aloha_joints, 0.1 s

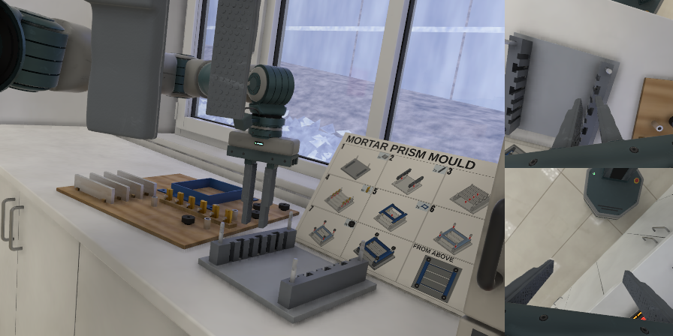R joints 116 38 -85 111 -63 102 -103, 496 -163 347, 0 0 -100, 0 100 0, 128. L joints 79 82 -78 127 -92 91 -56, 432 446 99, 2 0 -100, -98 19 -1, 24. Torso joints 738. Base. Camera 575 -384 361, -19 96 -19, 97 21 13
[1.376, 1.426, -1.369, 2.215, -1.606, 1.586, -0.972, 0.19, 2.030, 0.661, -1.482, 1.939, -1.091, 1.772, -1.797, 1.00, 0.738, 0.000, 0.000, 0.000]

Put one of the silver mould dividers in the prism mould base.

[1.339, 1.664, -1.365, 2.347, -1.581, 1.537, -0.837, 0.19, 2.030, 0.661, -1.482, 1.939, -1.092, 1.773, -1.797, 1.00, 0.738, 0.000, 0.000, 0.000]
